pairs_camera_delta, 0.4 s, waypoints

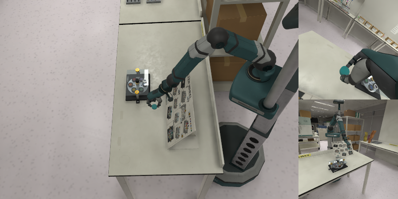R 31 36 1709, 8 65 76, -99 -5 14, 16, tips 15 26 124, 16 69 125, 6 45 64. Base. Camera 2565, -6 -52 -85

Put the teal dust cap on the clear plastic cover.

position x=-24 y=-76 z=+76 rotation rx=+1.0 ry=+4.1 rz=+8.7 grip=-15 thumb thumb_x=+1 thumb_y=+8 thumb_z=-2 index index_x=+1 index_y=-8 index_z=-2 middle middle_x=+0 middle_y=+1 middle_z=-1 | base forward=+0 left=+0 turn_left=+0.0
